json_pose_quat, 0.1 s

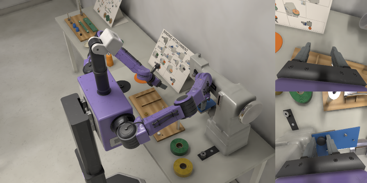R 598 -42 213, -1 0 -100, -8 100 0, 34. L 514 292 153, 64 6 -76, 11 -99 1, 66. Base. Camera -204 -1096 1627, 26 67 -70, 91 -42 -6
{"right": {"position": [0.598, -0.042, 0.213], "rotation": [0.003, 0.039, -0.999, 0.002], "gripper": 0.034}, "left": {"position": [0.514, 0.292, 0.153], "rotation": [0.016, -0.938, -0.051, -0.344], "gripper": 0.066}, "base": [0.000, 0.000, 0.000]}

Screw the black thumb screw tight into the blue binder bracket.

{"right": {"rotation": [0.003, -0.061, -0.998, 0.001], "gripper": 0.000}, "left": {"position": [0.514, 0.291, 0.153]}}
